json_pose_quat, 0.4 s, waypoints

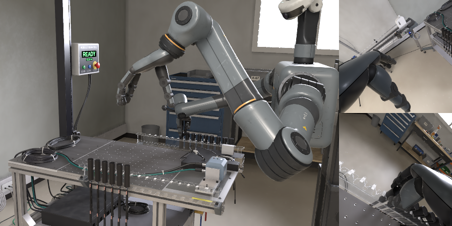R 553 -604 56, 1 0 -100, -14 -99 0, 19, tips 17 28 123, 25 64 125, 6 63 125, -14 43 56. L 462 393 414, 0 0 -100, -100 0 0, 96, tips 17 13 122, 29 -106 123, 6 -107 125, -18 -107 121. Base. Camera 224 1211 570, 21 -95 -21, -97 -22 3
{"right": {"position": [0.553, -0.604, 0.056], "rotation": [0.000, 0.998, -0.069, 0.005], "gripper": 0.019, "thumb": [0.017, 0.028, 0.123], "index": [0.025, 0.064, 0.125], "middle": [0.006, 0.063, 0.125], "ring": [-0.014, 0.043, 0.056]}, "left": {"position": [0.462, 0.393, 0.414], "rotation": [0.000, 0.707, -0.707, 0.000], "gripper": 0.096, "thumb": [0.017, 0.013, 0.122], "index": [0.029, -0.106, 0.123], "middle": [0.006, -0.107, 0.125], "ring": [-0.018, -0.107, 0.121]}, "base": [0.000, 0.000, 0.000]}

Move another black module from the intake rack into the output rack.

{"right": {"position": [0.553, -0.604, 0.070], "rotation": [0.002, 0.998, -0.065, 0.009], "gripper": 0.028, "thumb": [0.017, 0.022, 0.123], "index": [0.026, 0.070, 0.125], "middle": [0.006, 0.069, 0.125], "ring": [-0.013, 0.042, 0.058]}, "left": {"position": [0.461, 0.393, 0.414]}, "base": [0.000, 0.000, 0.001]}
